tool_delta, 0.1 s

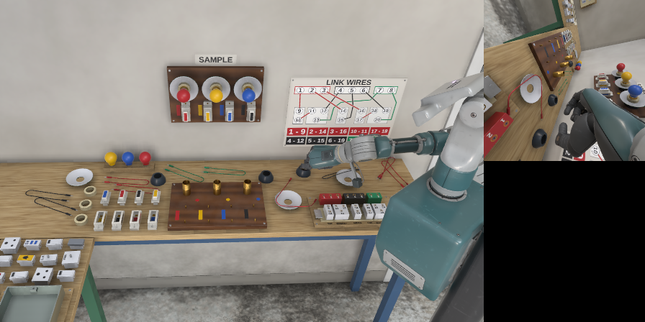R 280 927 1130, -7 79 61, -100 -3 -7, 7, tips 17 31 106, 18 63 108, 6 44 74, -10 40 66, -22 39 59. Base. Camera 1916, 2 63 78, 100 -3 0

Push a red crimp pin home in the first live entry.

R496503503517505525499t500500500i501501500m500500500r500500500l500500500 B500500500
